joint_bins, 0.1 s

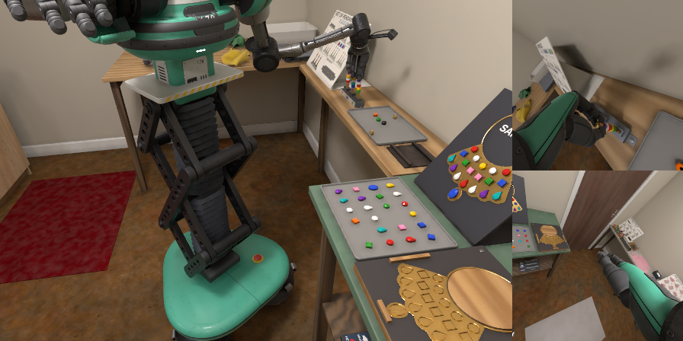R joints 66 111 -33 127 103 -76 25, 342 -378 1263, 0 0 -100, 100 0 0, 30, tips 55 104 74, 27 143 97, 5 153 102, -18 145 97, -40 123 85. L joints -20 23 51 110 -4 -102 71, 155 649 918, 0 -1 -100, 46 -89 1, 6, tips 14 -35 124, 21 -56 127, 4 -56 125, -13 -48 122, -28 -50 109. Torso joints 352. Base. Camera 799 -507 1334, -62 57 -55, 70 72 -4

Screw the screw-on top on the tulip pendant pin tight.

128 128 128 128 128 128 128 78 128 128 128 128 128 128 128 128 128 128 128 128 128 128 128 125 127 129 130 130 132 125 0 128 128 128 128 128 128 128 128 128 128 128 128 128 128 128 128 128 128 128
